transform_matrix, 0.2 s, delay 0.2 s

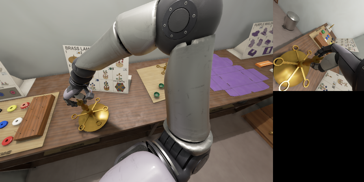R 423 82 182, 0 0 -100, 27 96 0, 26, tips 13 20 104, 20 58 105, 5 59 105, -8 35 48. Base. Head -31 54. Camera 113 -39 557, 51 -30 -81, -51 -86 0
matrix: -0.964 0.266 -0.003 0.423 0.266 0.964 0.001 0.082 0.003 0.000 -1.000 0.182; gripper: 0.026; thumb: 0.013 0.020 0.104; index: 0.020 0.058 0.105; middle: 0.005 0.059 0.105; ring: -0.008 0.035 0.048
base: 0.000 0.000 0.000
head: -0.538 0.941

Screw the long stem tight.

matrix: -0.794 -0.607 0.000 0.424 -0.607 0.794 -0.002 0.082 0.001 -0.002 -1.000 0.182; gripper: 0.023; thumb: 0.013 0.024 0.104; middle: 0.006 0.059 0.105; ring: -0.008 0.033 0.055
